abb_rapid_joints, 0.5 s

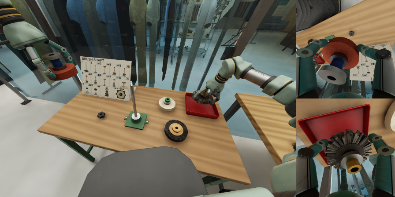R joints 88 63 -87 82 -118 96 140, 550 -445 107, 17 9 -98, 86 48 19, 119, tips 0 -57 149, 66 30 148, -67 30 148. L joints 123 44 -99 69 -111 137 59, 517 308 369, -4 -23 -97, 16 96 -24, 90, tips 0 40 146, 54 -26 147, -54 -25 147. Torso joints 253. Base. Head -7 43. Camera 109 -11 553, 72 -9 -69, -12 -99 0
T_ROB_R: MoveAbsJ [88.4,63.0,-86.8,82.1,-118.4,96.4,140.4], vmax, fine, tool0;
T_ROB_R: g_MoveTo 119.2;
T_ROB_R: Set_thumb [0.0,-57.4,149.2];
T_ROB_R: Set_index [65.9,29.9,148.1];
T_ROB_R: Set_middle [-66.6,29.6,148.1];
T_ROB_L: MoveAbsJ [123.1,44.2,-98.6,68.8,-111.2,137.4,59.2], vmax, fine, tool0;
T_ROB_L: g_MoveTo 90.4;
T_ROB_L: Set_thumb [0.0,40.4,145.8];
T_ROB_L: Set_index [53.7,-26.3,147.0];
T_ROB_L: Set_middle [-53.8,-25.4,147.1];
Set_torso [252.8];
Set_base [0.0,0.0,0.0];
Set_head [-6.9,43.1];

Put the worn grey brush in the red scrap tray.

T_ROB_R: MoveAbsJ [86.5,63.4,-86.2,81.3,-118.4,94.5,143.4], vmax, fine, tool0;
T_ROB_R: g_MoveTo 104.4;
T_ROB_R: Set_thumb [0.0,-43.6,148.4];
T_ROB_R: Set_index [37.0,16.9,150.1];
T_ROB_R: Set_middle [-37.5,16.8,151.1];
T_ROB_L: MoveAbsJ [123.2,44.2,-98.6,68.8,-111.1,137.5,59.2], vmax, fine, tool0;
T_ROB_L: g_MoveTo 75.2;
T_ROB_L: Set_thumb [0.0,39.3,145.7];
T_ROB_L: Set_index [17.9,-21.8,142.9];
T_ROB_L: Set_middle [-16.8,-21.4,142.1];
